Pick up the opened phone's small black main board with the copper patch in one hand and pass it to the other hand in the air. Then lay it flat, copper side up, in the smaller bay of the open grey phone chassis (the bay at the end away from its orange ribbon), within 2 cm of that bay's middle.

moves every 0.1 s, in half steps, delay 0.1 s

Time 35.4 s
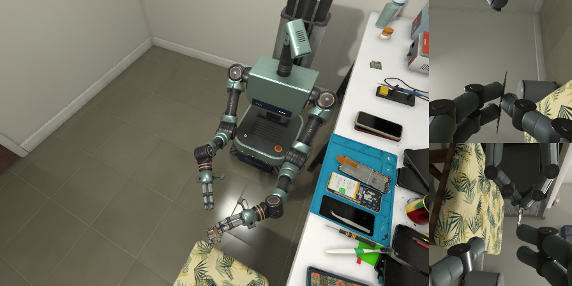C557 R487724317511521403503402480030t500476645i512523646m488523646e511751435 L499720294406500465500600500000t500509645i512494647m488492646e593740380

R502546501e499544502 L501546503e500542500
R499544502e497542501 L501544503e500542500
R499540502e498540499 L501538503e501538498
R499536502e498536499 L499534502e499534497
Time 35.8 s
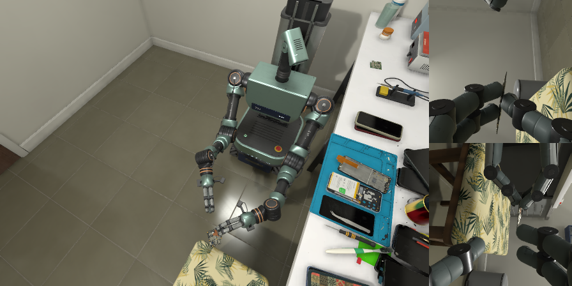C557 R487734317511521403503402480030t500476645i512523646m488523646e511760436 L499730294406500465500600500000t500509645i512494647m488492646e593750380

R502534501e498536499 L499534502e499534497
R502534501e498536499 L501534503e499536497
R502536501e498538499 L502536501e501536498
R499534502e496536499 L502534501e501536498
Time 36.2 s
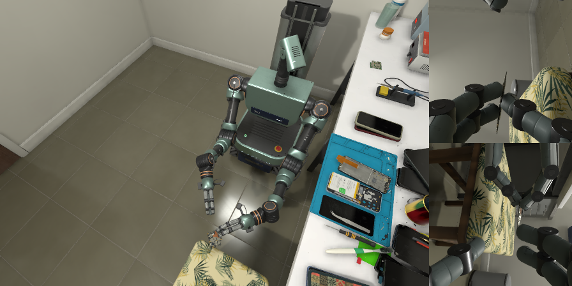C557 R487742317511520403503402480030t500476645i512523646m488523646e511769436 L499739294406500465500600500000t500509645i512494647m488492646e593758380

R499534502e496538499 L499534502e499536497
R502530501e497536497 L499530502e499536497
R502522501e498530495 L501520503e500530496
Re497514497 L502506501e500514496
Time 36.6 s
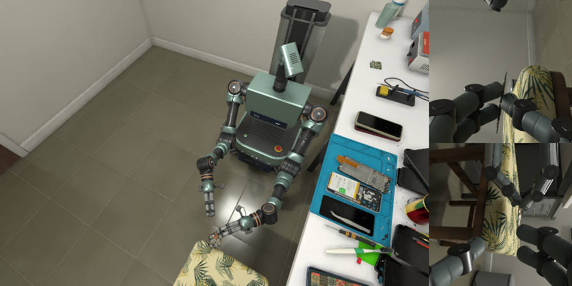C557 R488750317511521403503402480030t500476645i512523646m488523646e511777435 L498746294406500465500600500000t500509645i512494647m488492646e593766380

hold
hold
hold
hold
